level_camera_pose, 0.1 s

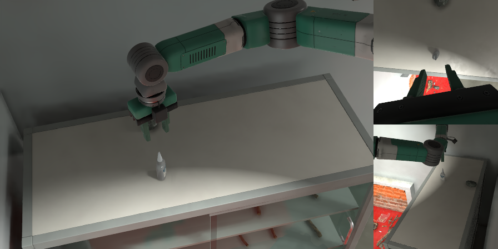R -113 911 807, 0 100 -1, 85 0 52, 44. Base. Camera 1100, -3 74 67, 100 4 0
R472728452500600499585500552044 B500500500

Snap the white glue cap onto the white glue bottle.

done
